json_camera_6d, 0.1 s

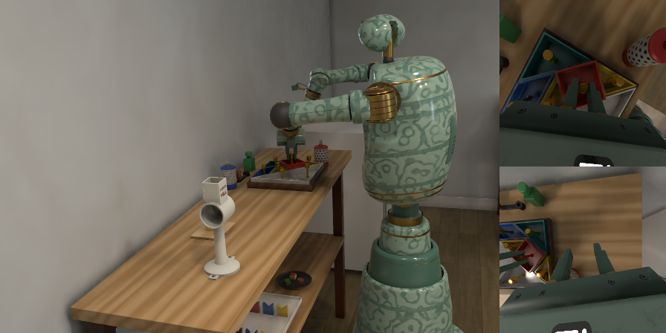R 221 -189 2406, -34 87 35, 21 -30 93, 40. L 172 -43 2252, 9 76 65, 100 -4 -8, 17. Base. Camera 709, -7 -95 -29
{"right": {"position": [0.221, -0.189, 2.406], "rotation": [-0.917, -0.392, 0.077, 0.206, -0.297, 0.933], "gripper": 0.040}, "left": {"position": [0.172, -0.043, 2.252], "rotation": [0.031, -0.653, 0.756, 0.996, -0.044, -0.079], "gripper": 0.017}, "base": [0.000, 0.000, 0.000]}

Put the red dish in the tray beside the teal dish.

{"right": {"position": [0.222, -0.189, 2.405], "rotation": [-0.916, -0.393, 0.077, 0.206, -0.297, 0.933], "gripper": 0.040}, "left": {"position": [0.172, -0.027, 2.257], "rotation": [0.030, -0.655, 0.755, 0.996, -0.044, -0.078], "gripper": 0.000}, "base": [0.000, 0.000, 0.000]}
